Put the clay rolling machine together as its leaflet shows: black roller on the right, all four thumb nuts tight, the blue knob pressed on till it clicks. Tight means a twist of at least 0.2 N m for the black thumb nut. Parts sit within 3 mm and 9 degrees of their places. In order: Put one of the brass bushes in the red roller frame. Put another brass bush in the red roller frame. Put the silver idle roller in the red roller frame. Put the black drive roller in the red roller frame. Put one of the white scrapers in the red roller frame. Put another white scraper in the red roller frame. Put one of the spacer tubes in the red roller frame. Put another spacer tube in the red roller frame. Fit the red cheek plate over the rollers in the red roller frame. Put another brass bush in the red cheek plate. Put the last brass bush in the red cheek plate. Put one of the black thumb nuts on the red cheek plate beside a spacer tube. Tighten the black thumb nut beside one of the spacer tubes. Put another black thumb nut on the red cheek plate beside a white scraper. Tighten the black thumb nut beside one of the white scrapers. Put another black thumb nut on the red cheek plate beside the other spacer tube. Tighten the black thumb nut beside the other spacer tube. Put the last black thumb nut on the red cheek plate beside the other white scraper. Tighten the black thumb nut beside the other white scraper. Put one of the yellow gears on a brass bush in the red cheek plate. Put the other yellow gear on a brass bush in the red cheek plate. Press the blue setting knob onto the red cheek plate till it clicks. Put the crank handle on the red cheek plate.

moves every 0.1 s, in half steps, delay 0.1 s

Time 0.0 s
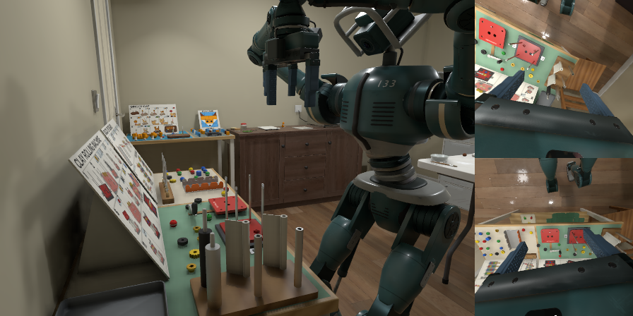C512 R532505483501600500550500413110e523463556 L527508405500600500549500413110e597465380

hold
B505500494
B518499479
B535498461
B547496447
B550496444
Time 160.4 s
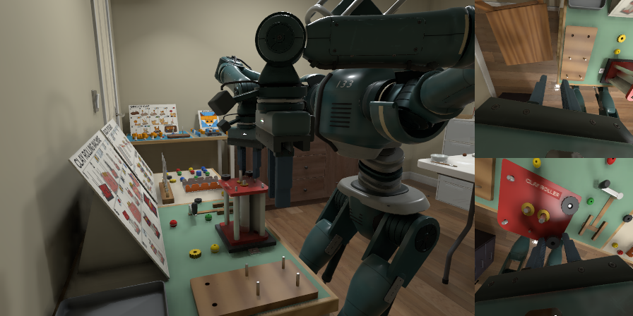C512 R509557445501600500408501540033e493484516 L515540354501600501487499599029e589488343

R500500500500380500500
R500500500500378500500
R500500500500378500500e496516501
R500502500500378500500
R500500500500380500500
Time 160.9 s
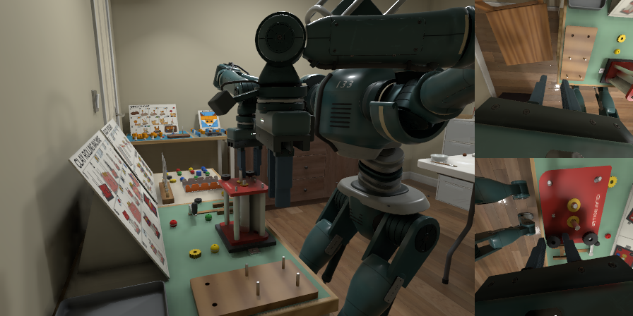C512 R509557445501600500423500436033e492490517 L515539354501600501487499599029e589488343

R500500500500380500500
R500500500500378500500
R500500500500378500500e497512499
R500500500500380500500
R500500500500378500500
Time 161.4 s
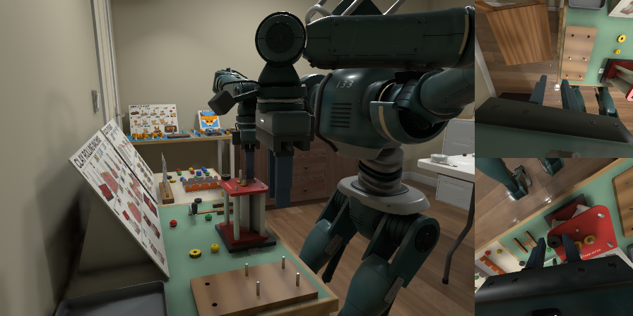C512 R509557445501600499524499403033e490494517 L515539354501600501487499599029e589488343

R501502502502378499500
R500500500500380500500
R502500499500380500500e499508498
R500500500500386500500
R500500500500426500500
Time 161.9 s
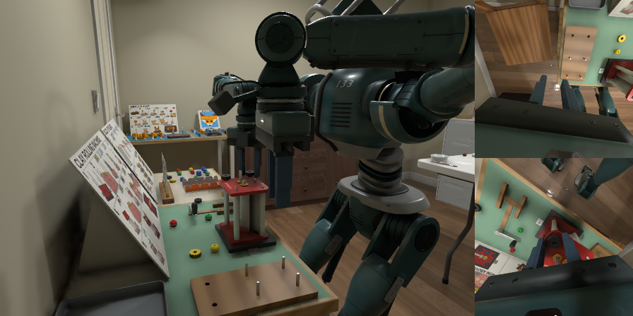C512 R509557445501600500597499478033e490498517 L515539354501600501487499599029e589487343

hold
hold
hold
R500500500500500500467
hold
hold
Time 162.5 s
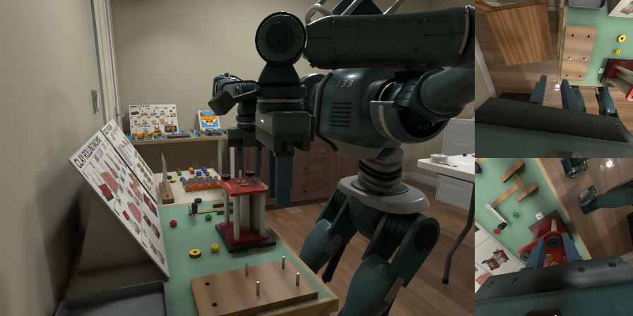C512 R509557445501600500600499499027e490498517 L515539354501600501487499599029e589488343

hold
hold
hold
R500500500500526500500
R500500500500574500500
R500500500501608502500e503482498
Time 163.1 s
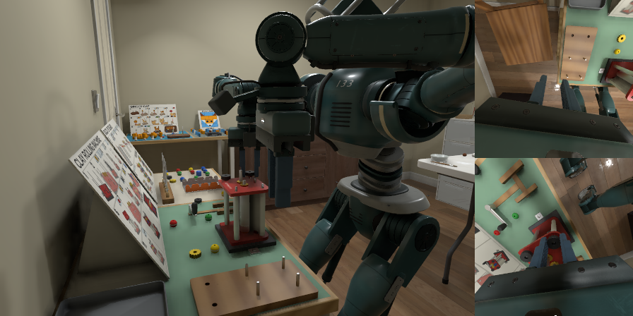C512 R509557445501600499599499485024e490498517 L515539354501600501487499599029e589488343

R497500499501618502500
R497500499500620500500
R497500499500620500500
R497500499501622502500
R497500499501622502500e503482501
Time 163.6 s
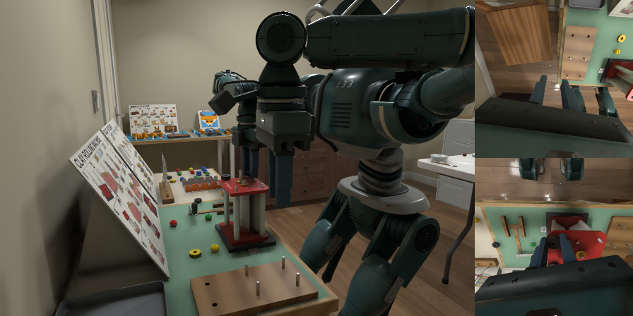C512 R509557445501600500533499406024e491494517 L515539354501600501487499599029e589488343

R497500502500620500500
R497500502500620500500
R497500502501620502500e505482497
R497500502501620502500
R497500502500620500500e506476498
